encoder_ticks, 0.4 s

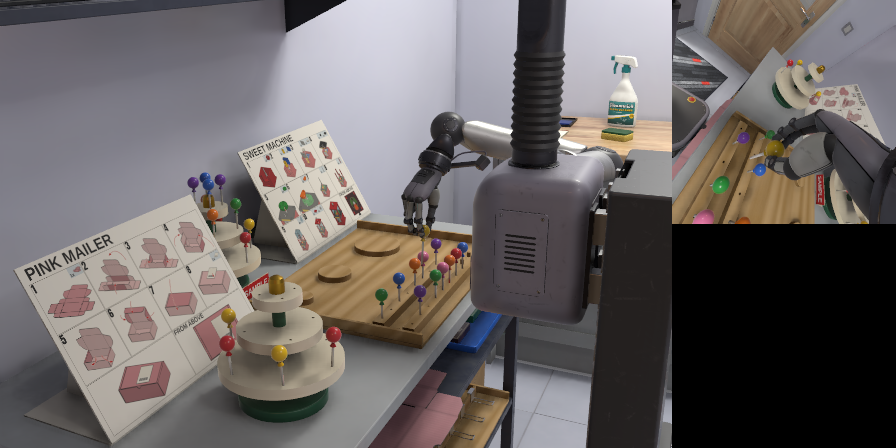R joints 122 110 71 126 -63 -82 -53, 312 -278 191, 0 0 -100, 30 95 0, 18, tips 12 22 104, 21 53 106, 6 52 105, -8 36 47. Torso joints 826. Base. Camera -163 1025 676, 43 -84 -32, -90 -44 -3
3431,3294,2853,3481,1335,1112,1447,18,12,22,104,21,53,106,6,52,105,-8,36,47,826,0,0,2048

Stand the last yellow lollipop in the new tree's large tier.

3428,3036,2784,3484,1449,1189,1333,3,15,43,97,18,40,101,5,44,101,-8,35,48,826,0,0,2048
